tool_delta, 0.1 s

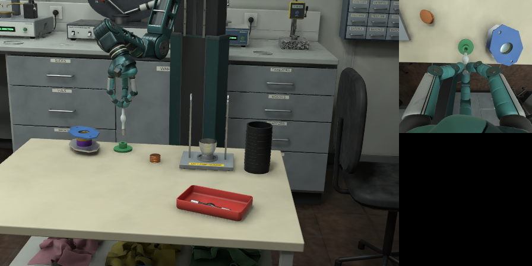R -243 435 1703, 0 100 0, -85 0 53, 5, tips 0 -11 151, 9 5 151, -10 6 151. Base. Camera 602, 1 30 95, 100 -3 0

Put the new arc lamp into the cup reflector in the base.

R483469487500500500517t500523485i471483476m529483476 B500500500
